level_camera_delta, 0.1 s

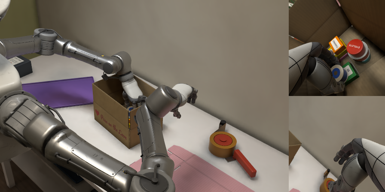R 141 774 1109, 21 91 36, 46 -42 78, 54, tips 13 16 134, 25 85 135, 6 86 135, -12 87 131. L -47 996 1392, -3 98 18, -62 -16 77, 38, tips 14 -24 134, 25 -78 135, 7 -78 136, -11 -73 132. Base. Camera 1046, 1 55 84, 100 -1 0

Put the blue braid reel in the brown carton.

R495500504502500505499t500502500i500499500m500498500r500498500 L500500500500500500485t499492499i500504499m500504499 B500500500
